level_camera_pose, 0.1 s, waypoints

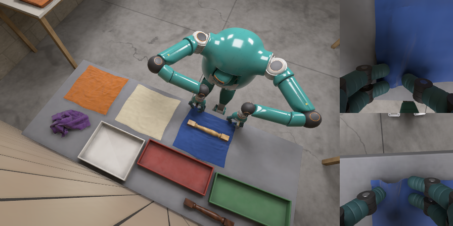R 207 1100 539, 0 100 0, 91 0 -40, 25, tips 0 -21 144, 12 22 146, -12 22 146. L 451 1101 431, 0 100 2, -91 0 41, 14, tips 0 15 142, 12 -16 144, -12 -16 144. Base. Camera 1116, 2 91 42, 100 -2 0
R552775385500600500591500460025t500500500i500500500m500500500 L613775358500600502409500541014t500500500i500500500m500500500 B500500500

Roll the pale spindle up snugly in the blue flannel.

R552775385500600500592500461008t500510496i500491497m500491497 L612776358499600501409499541004t500496499i500504499m500504499
